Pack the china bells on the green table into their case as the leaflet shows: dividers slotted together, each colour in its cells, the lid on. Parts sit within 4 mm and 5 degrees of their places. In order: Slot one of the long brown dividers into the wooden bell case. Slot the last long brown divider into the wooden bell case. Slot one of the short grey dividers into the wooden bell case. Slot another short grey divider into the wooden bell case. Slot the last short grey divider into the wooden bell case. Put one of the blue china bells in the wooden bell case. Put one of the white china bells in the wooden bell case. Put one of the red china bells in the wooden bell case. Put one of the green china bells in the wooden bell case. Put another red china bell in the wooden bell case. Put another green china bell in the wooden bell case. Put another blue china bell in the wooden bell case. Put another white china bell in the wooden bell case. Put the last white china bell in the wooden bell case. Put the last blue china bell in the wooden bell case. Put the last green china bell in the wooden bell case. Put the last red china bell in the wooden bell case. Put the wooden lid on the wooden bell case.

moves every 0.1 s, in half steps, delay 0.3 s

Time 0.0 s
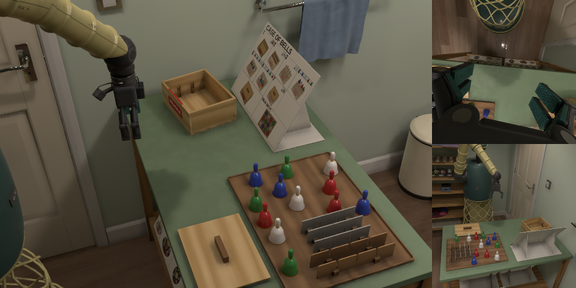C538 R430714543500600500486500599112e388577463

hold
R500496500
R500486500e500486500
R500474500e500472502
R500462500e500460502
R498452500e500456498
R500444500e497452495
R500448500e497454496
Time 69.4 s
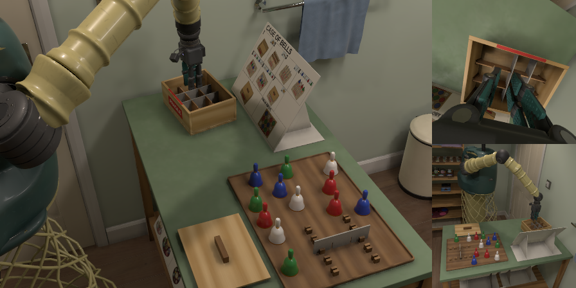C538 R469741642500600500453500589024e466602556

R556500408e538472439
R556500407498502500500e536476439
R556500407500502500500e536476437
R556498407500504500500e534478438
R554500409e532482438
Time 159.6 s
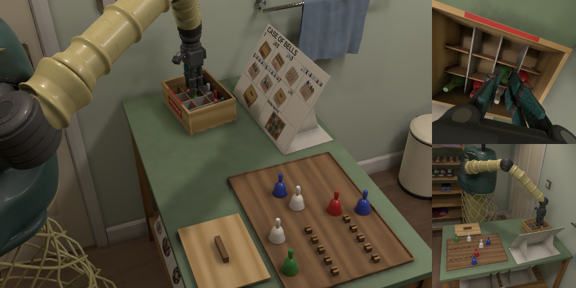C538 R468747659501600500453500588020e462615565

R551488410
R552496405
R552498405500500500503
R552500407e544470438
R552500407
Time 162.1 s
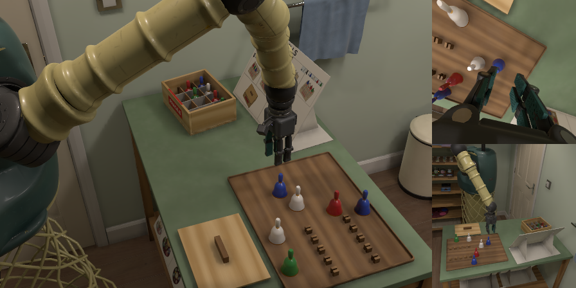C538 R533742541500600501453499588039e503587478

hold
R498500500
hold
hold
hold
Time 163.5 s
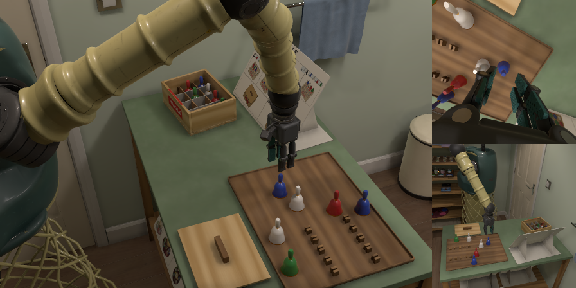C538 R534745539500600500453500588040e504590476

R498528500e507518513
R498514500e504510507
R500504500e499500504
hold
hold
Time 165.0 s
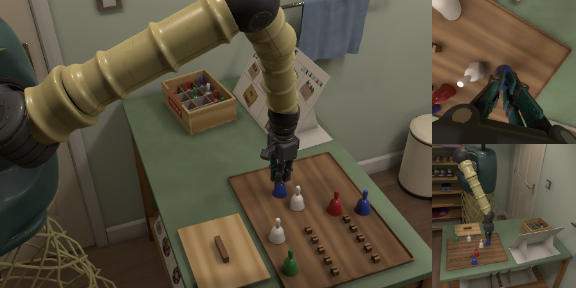C538 R534761539500600500453500588009e508599484

hold
hold
R498478500
R498454500e489470478
R498424502e482454465
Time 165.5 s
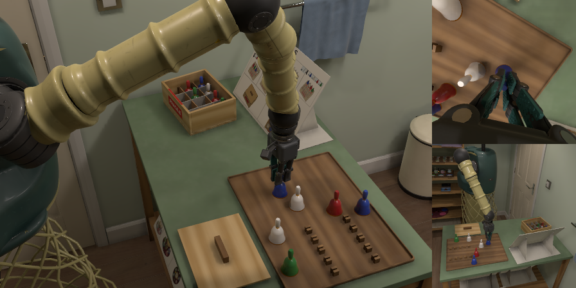C538 R535761539500600500453500588008e508599483

R493404508e475442460
R483402528e469440478
R472414551e468450505
R458440574e471464535
R449462590e475478558
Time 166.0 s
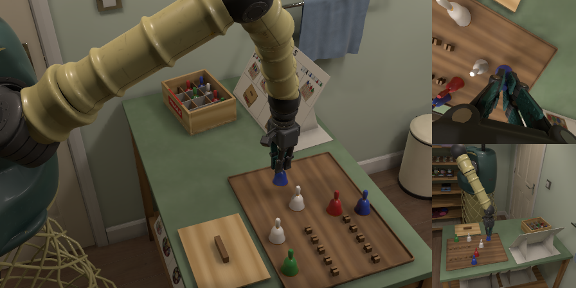C538 R534743540500600500453500588008e503587476

R446482595e478490572
R446492595e479498576
R444498595e480502578
R447498597e478506578
R447498597e475508577
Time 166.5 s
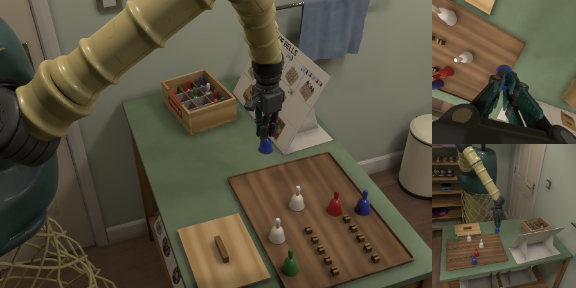C538 R522731561500600500453500588008e496581492

R444500595e475510575
R445498597e474510573
R445500597e472514571
R444500595e470516572
R446498595e469518568
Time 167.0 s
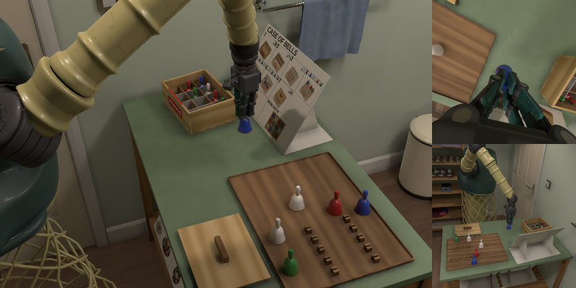C538 R509731585500600499453501588008e490582509

R444498595e467520568
R446500595e465522567
R446500595e465524567
R444502595e465528565
R444504595e463532565
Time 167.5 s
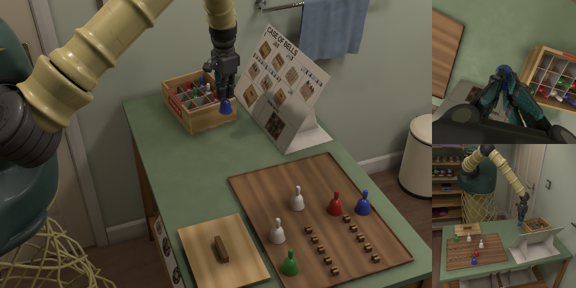C538 R494731611500600499453501588008e482587529

R448508593e464536563
R456510581e468534554
R464512563
R478508539
R488504519
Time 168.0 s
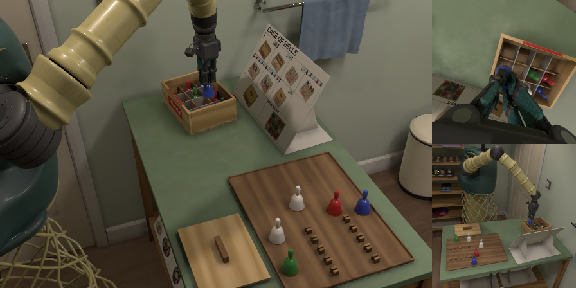C538 R480732637500600499453501588008e472596547

R495500507
hold
hold
hold
hold
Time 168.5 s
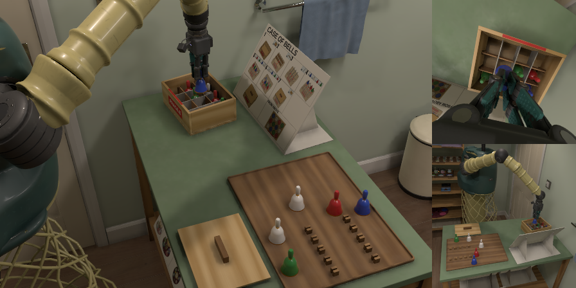C538 R474734647500600500453500588008e467601554

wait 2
R500516500
R500536500
R498552500500502500500
R498560500
R500564500e507544515
R500564498
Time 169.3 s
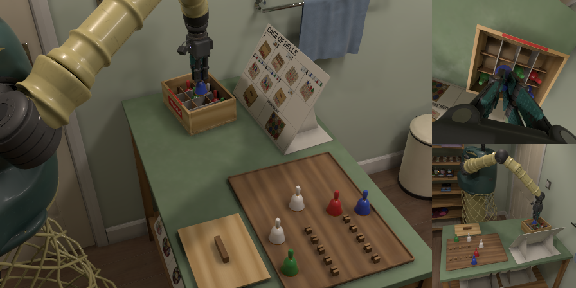C538 R474739647500600500453500588008e467605556

R500558498
R500550500
R498534500
R500516500
R500506500
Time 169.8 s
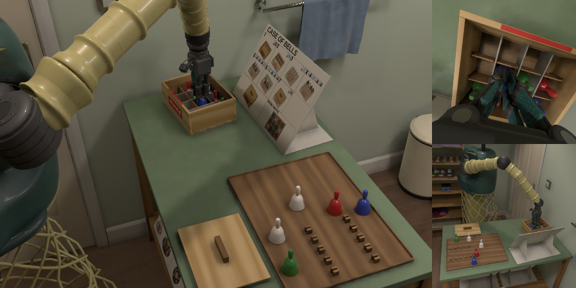C538 R474755646500600500454500589008e468614560

hold
hold
R500502498500500500512
hold
hold
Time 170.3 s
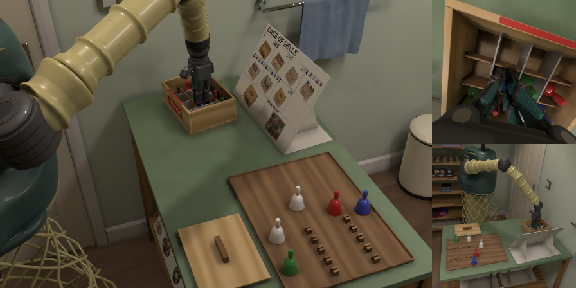C538 R474759647500600500454500589008e468617561

hold
hold
hold
R500478500
R500454500
R500432500e504456479
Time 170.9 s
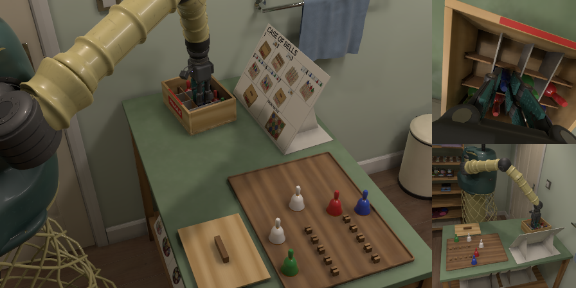C538 R474760646500600500454500589020e468617561

R501422494
R517434472
R535454444500500500503
R547474421
R554486409e546464435
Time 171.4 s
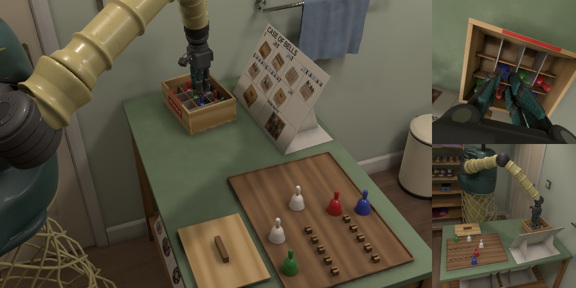C538 R475743644501600500454500589020e469605555

R556496407
R556502405498500500503
R556502405
R556500405e543482432
R556500405
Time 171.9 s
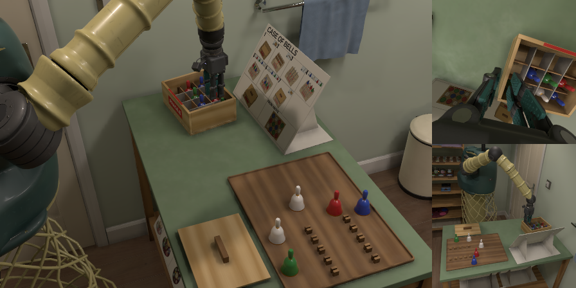C538 R488740623500600501454500589026e477596542

R558502404500500500504
R556502405
R556502405498500500500e536490429
R556502405e536492427
R558502404498500500503e531494426
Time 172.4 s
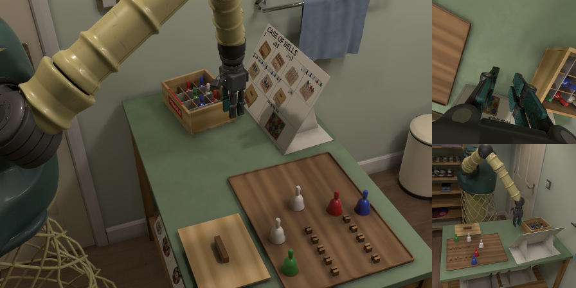C538 R505741594500600501453499589030e489589520

R558502404e527494425
R556500405e527494423
R554500405e525496423
R556502405500500498503e522498422
R558502404
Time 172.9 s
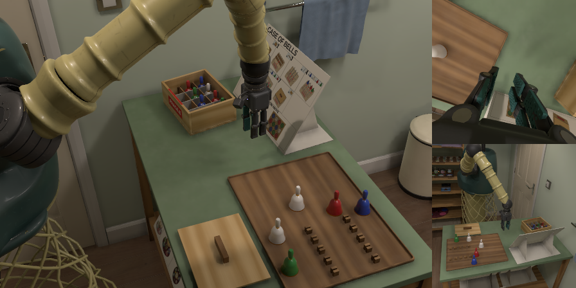C538 R519741571500600500453500589033e496588504

R556502405498500500500
R556502405
R554500407498500500503e517508417
R549500414e514510419
R543502423e508510433
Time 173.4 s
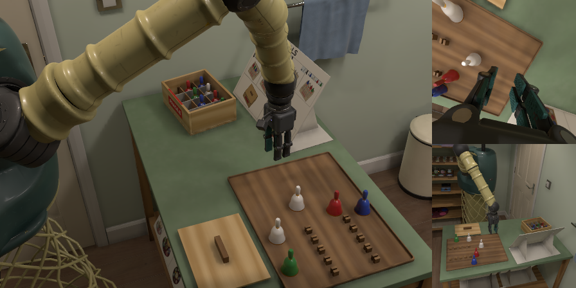C538 R534742545500600500453500588036e503588482

R532500446
R518500470
R506498489500500498500
hold
hold
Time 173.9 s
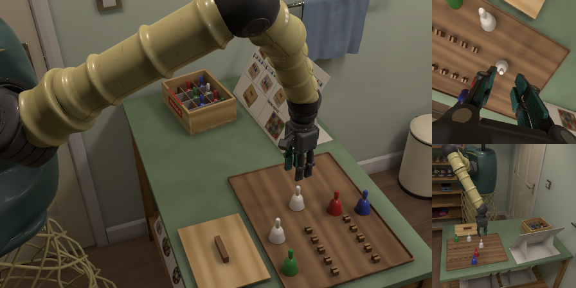C538 R545742525499600500453500588039e506591462

hold
hold
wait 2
R500514500
R500532500
R498556500
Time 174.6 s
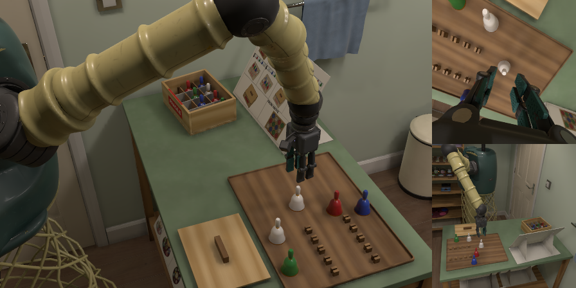C538 R546742524500600500453500588039e506590461

R498568502e522544526
R498564500
R498548500
R498528500
R498512502
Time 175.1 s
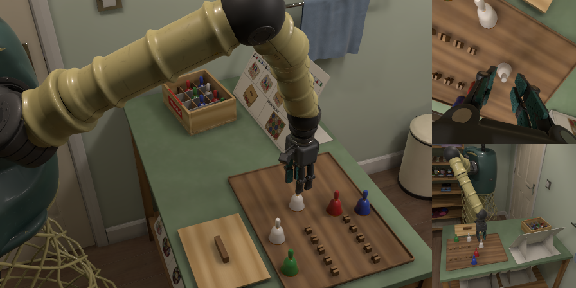C538 R546756524500600500453500588039e510599467

R498504500
hold
hold
R498498500500500500469
hold
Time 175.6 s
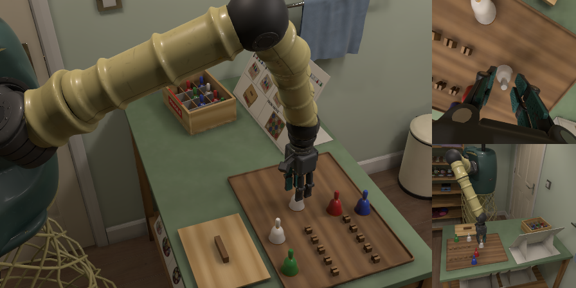C538 R546760524500600500453500588039e511602469

hold
R500500500
hold
hold
hold
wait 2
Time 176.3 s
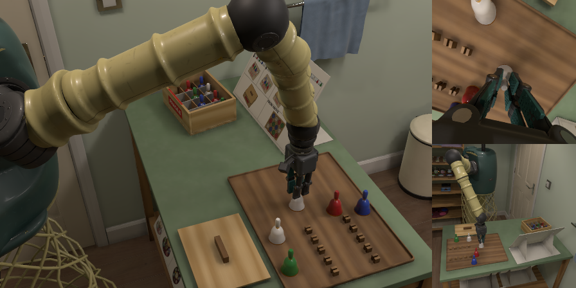C538 R546760525500600500453500588009e511602469

R498498502500500500497
hold
hold
hold
hold
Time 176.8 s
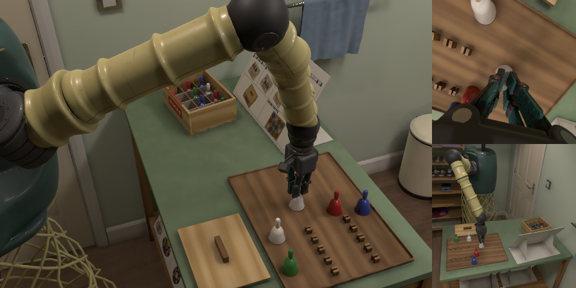C538 R546760525500600500453500588009e511602469

hold
R500478500
R498452500
R496420503e479452468
R493402508e472442463
R482402530e468440482
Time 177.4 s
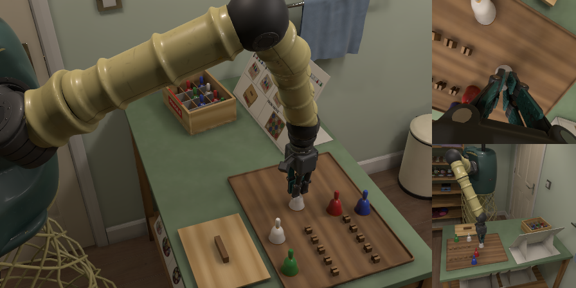C538 R546758525500600500453500588008e510598467

R468416554e470448510
R455440577e474460542
R448464591e479472564
R442482596e483484577
R442492596e484492581
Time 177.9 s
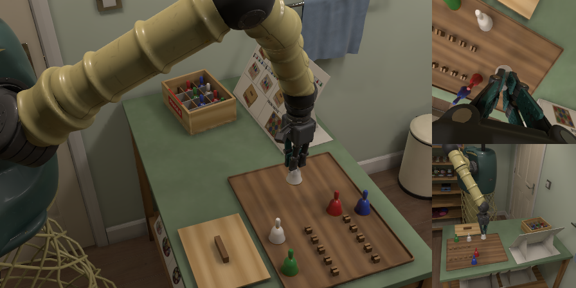C538 R542736531500600500453500588008e503586464

R442498596e483496583
R441500598e482500581
R441498598e480502580
R440500596e478504578
R440500596e476506579
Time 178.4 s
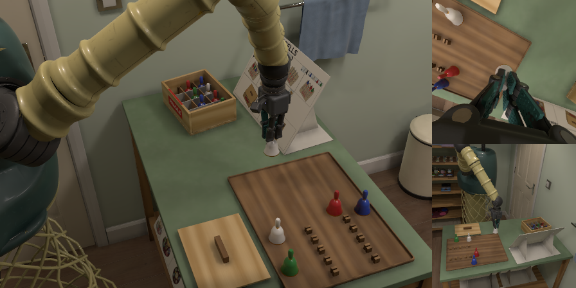C538 R527731556500600500453501588008e498581485

R442498596e473506577
R443498598e473508575
R442498596e472512573
R440500596e470514572
R440500596
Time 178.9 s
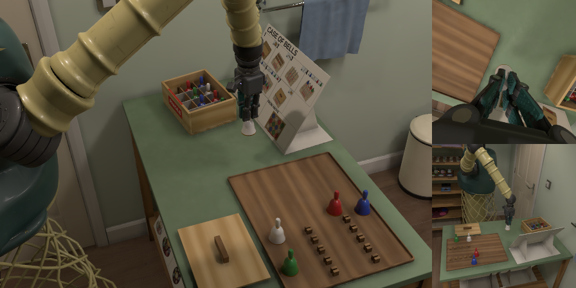C538 R512731582500600499453501588008e491582507

R440500596
R442500596
R442502596e469528566
R444506593
R452512582
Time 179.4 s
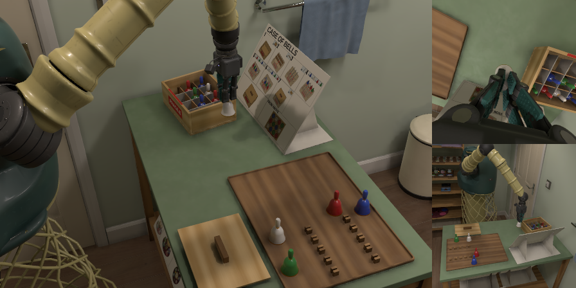C538 R494731611500600499453501588008e480587531

R461512565
R474508542
R488504521
R495502505
hold
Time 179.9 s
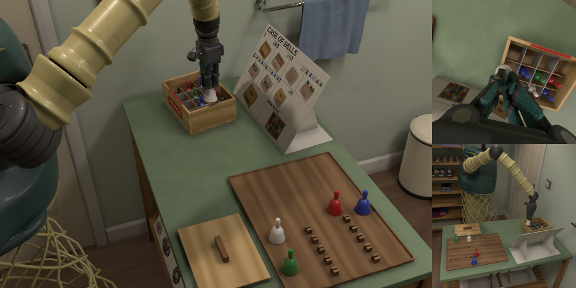C538 R482734631500600499453501588008e473593544

hold
hold
hold
hold
hold
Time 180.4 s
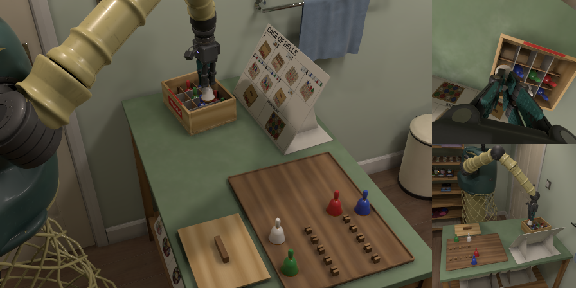C538 R481734634500600500453500588008e472595546

R500516500
R500536500
R500554502e511538514
R500560502e512542516
R500564498e506542519
R500562500
R500558500
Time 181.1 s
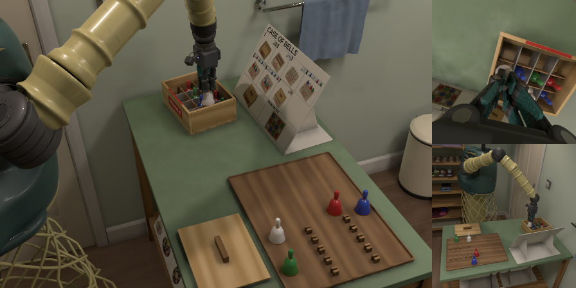C538 R481743634500600500453500588008e473602550

R500550500
R500534500
R498520498
hold
hold
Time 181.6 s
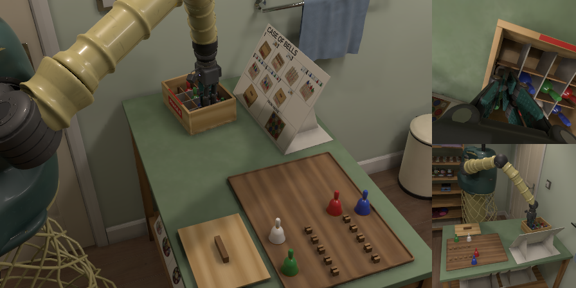C538 R481758634500600500453500588008e474612554

hold
R500504500500500502512
hold
R500504500500500500500
hold
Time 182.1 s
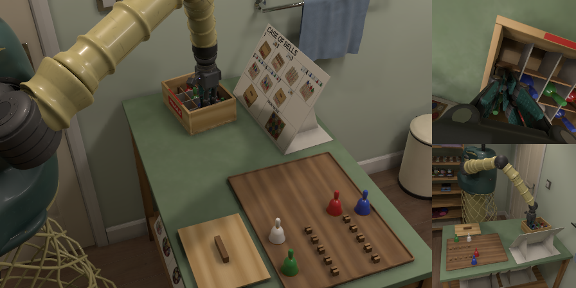C538 R481759634501600500453500588008e473612555

hold
hold
hold
R500480498
R500458498
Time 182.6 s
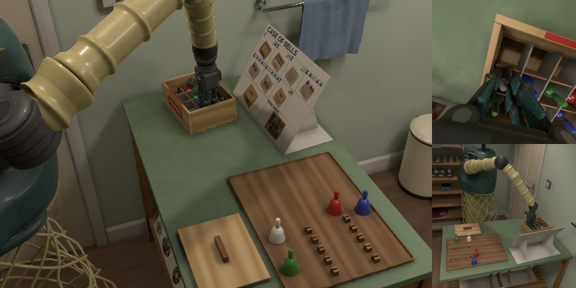C538 R481760634500600500453500588020e474612555

R502434498
R501426494e502450471
R510436469e512448459
R520458439500500500503e520450449
R531476414
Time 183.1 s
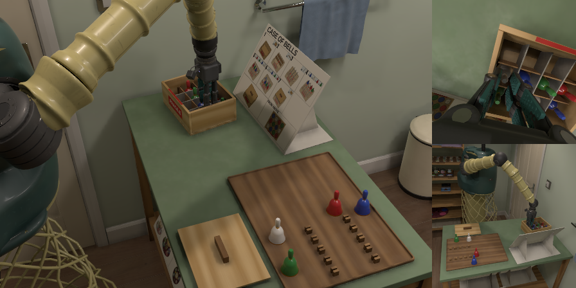C538 R481748633500600500453500588020e473603550

R535486403
R534494399
R532500401498500500503e530472439
R534502399
R536500398
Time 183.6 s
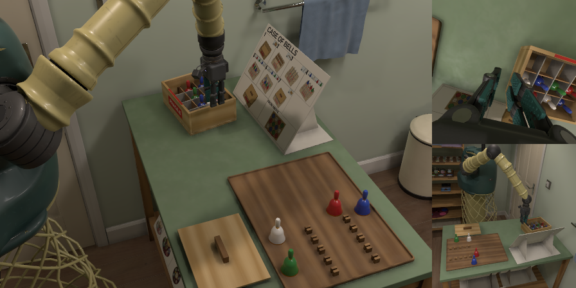C538 R488741611500600501453499588023e479590535

R534500399
R532500401498500500503e526480437
R534500399e527482433
R536500398e523482434
R536502398e521484434
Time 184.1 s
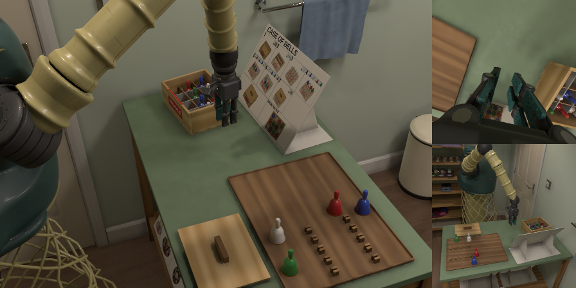C538 R497741586500600501453500588029e484584522

R534500401498500500503e521486432
R534500401e518486431
R534500399e518488429
R534500399e515488427
R534500399500500498503e513490426
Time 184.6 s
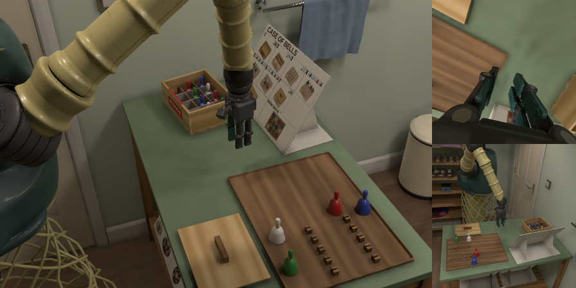C538 R507741556500600500453500588032e492579499

R534500399
R534500399
R532500399
R534500399498500500503e511500414
R534500401e509504408
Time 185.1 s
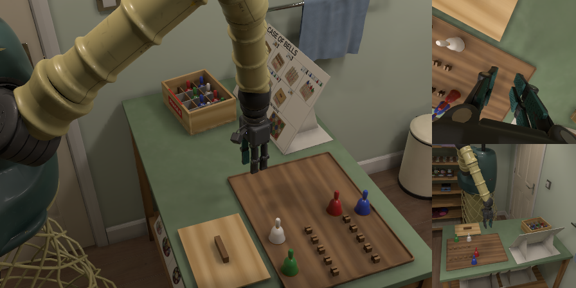C538 R516742531500600501453499588035e495577482

R534500401e504504413
R530500408e500504422
R526500421e496504433
R517500445e497504456
R510500469e497502476
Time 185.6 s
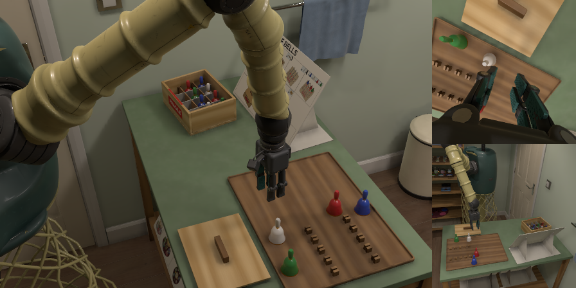C538 R525742502500600501453499588038e498578453

R506498489e499498494
Re500498502
hold
hold
hold
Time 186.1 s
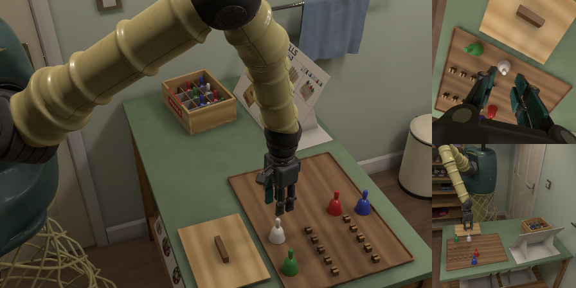C538 R528742494500600500453500588038e497578446

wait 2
R498514500
R496532501
R498554500e526532535
R498568500e532542544
R498564500e527542543
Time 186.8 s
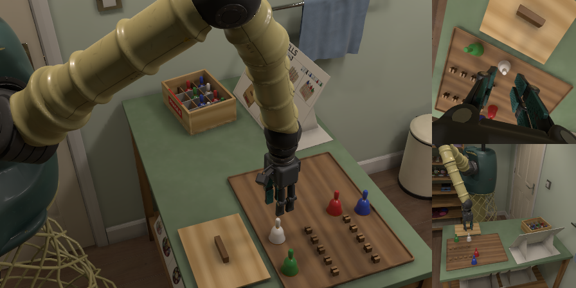C538 R528743494500600500453500588038e498579447

R498548502e520532535
R498528502e513520522
R498514500e507510513
Re503504505
hold
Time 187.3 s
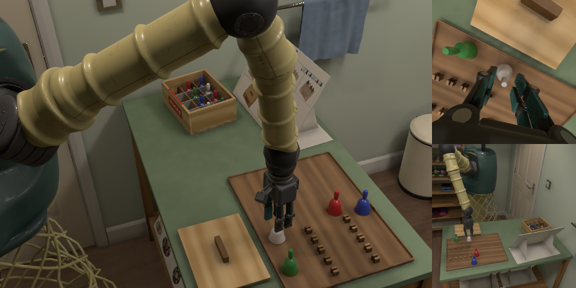C538 R528759494500600500453500588038e505589457

hold
R498498500500500500470
hold
hold
R500500500
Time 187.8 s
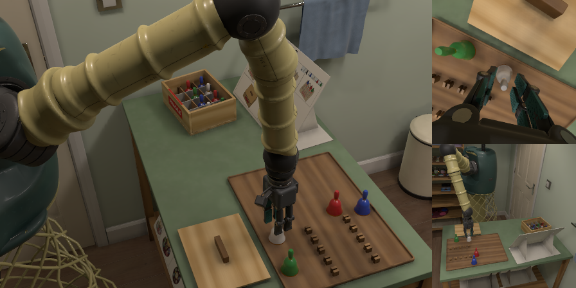C538 R528761494500600500453500588038e506590459

hold
hold
R500478500500500500497
R498452500
R496422503e466450454
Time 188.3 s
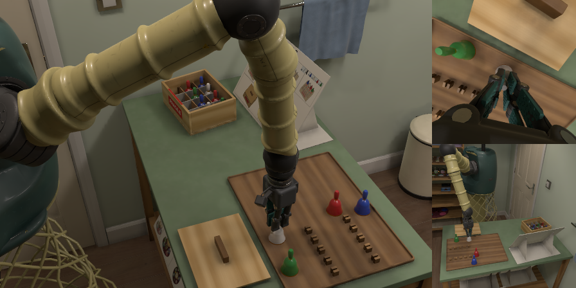C538 R528760494500600500453500588009e506590458

R494402509e456440446
R482400532e454440467
R473414559e460446502
R462442584e472460543
R455466597e484472569
